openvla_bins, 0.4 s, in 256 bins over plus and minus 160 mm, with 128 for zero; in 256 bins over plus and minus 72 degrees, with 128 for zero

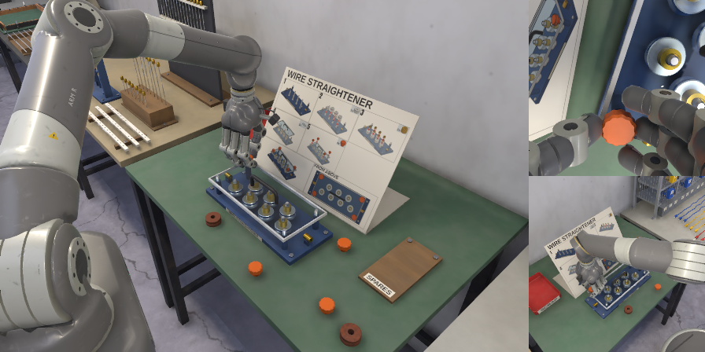R -46 -56 1137, 3 80 60, -59 50 -64, 26, tips 0 -24 175, 30 13 176, 0 25 179, -30 13 176. Base. Camera 725, -4 -80 -60

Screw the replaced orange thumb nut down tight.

128 129 128 130 162 154 19 128 128 128 128 128 128 128 128 128 128 128 128 128 128 128
